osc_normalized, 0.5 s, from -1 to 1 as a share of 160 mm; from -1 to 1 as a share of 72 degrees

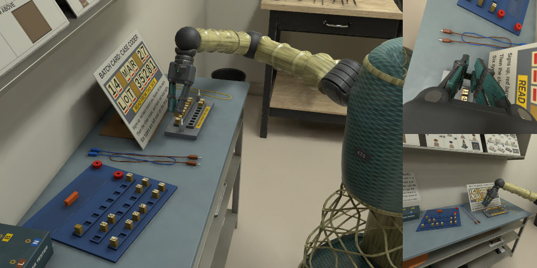R 579 -480 124, 41 34 -84, 65 -76 1, 15. Base. Camera 1295 830 939, -45 -72 -52, -85 53 1

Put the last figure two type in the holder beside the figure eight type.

[-0.632, -0.387, -0.003, 0.003, 0.000, 0.035, 0.85, 0.000, 0.000, 0.000]
